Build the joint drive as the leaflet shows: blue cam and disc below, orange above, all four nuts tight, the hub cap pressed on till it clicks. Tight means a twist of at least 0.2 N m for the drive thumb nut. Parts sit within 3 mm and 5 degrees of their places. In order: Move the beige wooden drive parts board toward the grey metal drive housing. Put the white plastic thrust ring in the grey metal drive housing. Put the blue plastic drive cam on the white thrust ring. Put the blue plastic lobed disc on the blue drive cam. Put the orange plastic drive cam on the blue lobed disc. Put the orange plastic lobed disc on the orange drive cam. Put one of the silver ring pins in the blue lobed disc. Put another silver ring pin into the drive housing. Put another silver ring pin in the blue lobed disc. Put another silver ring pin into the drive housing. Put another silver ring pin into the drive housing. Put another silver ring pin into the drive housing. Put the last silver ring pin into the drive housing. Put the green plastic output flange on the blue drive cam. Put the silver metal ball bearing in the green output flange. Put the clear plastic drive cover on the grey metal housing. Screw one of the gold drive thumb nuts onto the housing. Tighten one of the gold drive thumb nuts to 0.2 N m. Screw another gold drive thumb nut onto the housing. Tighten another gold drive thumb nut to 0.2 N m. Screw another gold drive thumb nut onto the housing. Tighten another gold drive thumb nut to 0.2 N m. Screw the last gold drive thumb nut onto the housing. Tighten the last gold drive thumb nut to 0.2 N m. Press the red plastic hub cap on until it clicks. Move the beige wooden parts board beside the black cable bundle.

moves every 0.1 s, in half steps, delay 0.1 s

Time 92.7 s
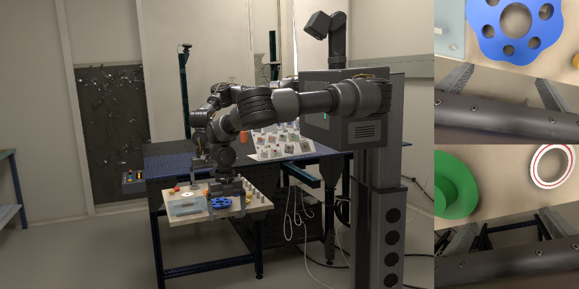C512 R478626618500600502403500477101e504531665 L499627527501600498597500523102e524530481

B502501505
B502501504
B501501503
B501501503
hold
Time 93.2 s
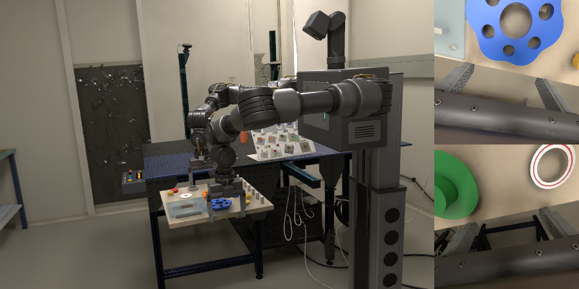C512 R477626615500600502403500476101e501531663 L499627525501600498597500524102e525530479

B501501502
hold
hold
B502501506
B507501520
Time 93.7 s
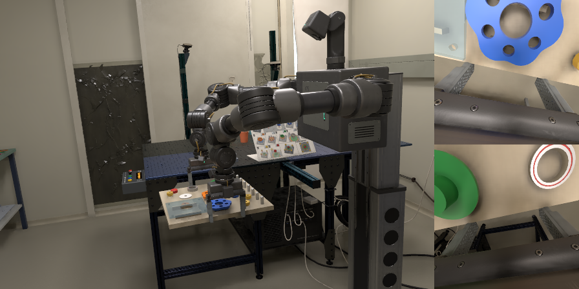C512 R476626614500600502403500475101e500531662 L499627524501600498597500525102e525530478

R509486454 B514501536
R507486448 L488488531 B520502548
B523502553
B523502550
B521501546
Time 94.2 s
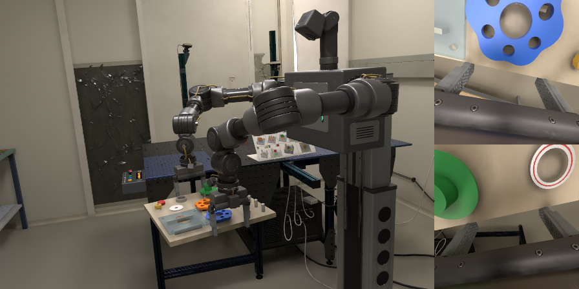C512 R462627583500600503409501458101e480531639 L501627499501600498590500543102e534530462

B516501536
B510501522
hold
R521486468 L480482544
B501501499
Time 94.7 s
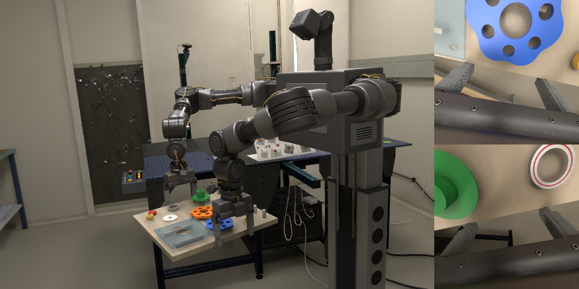C512 R456626567499600503414501449101e466531620 L503627487501600498586500551102e541530450

B503501498
R520484459 B505501494
B506501491
B507501488
B508501486
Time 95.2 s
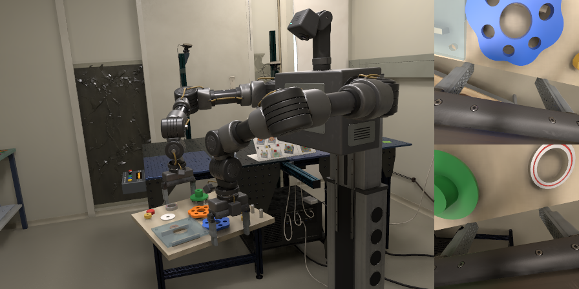C512 R454626569499600502413501451101e465531621 L500627488501600498587500549102e538530451

B509500485
B510500484
B510500484
B511500483
B511500483
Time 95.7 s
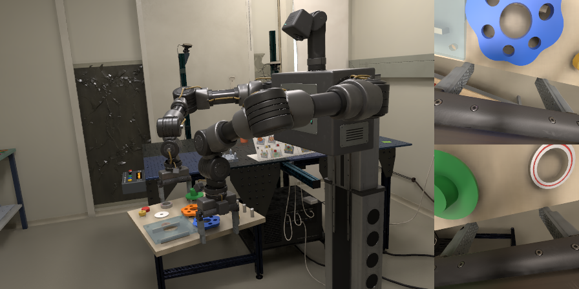C512 R450626575499600502411501455101e464531626 L491627492501600498589500545102e527530452

B510500482
B510500483
B510500485
B509500485
B508500486
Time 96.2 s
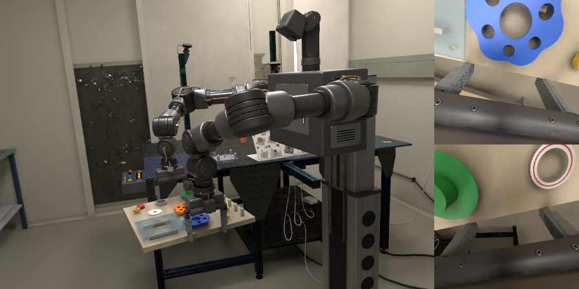C512 R445626581500600502408500460101e461531631 L482627496501600498592500540102e516530454

B507500489
B506500491
B505500493
B504500495
hold
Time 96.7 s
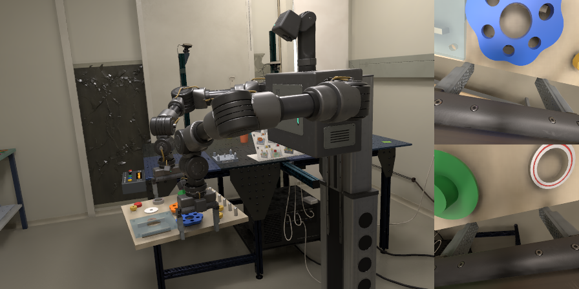C512 R442626585500600502407501463101e461531635 L476627499501600498593500537102e508530456

B501500500
B501500500
B502500498
L486484539 B503500496
B505500494
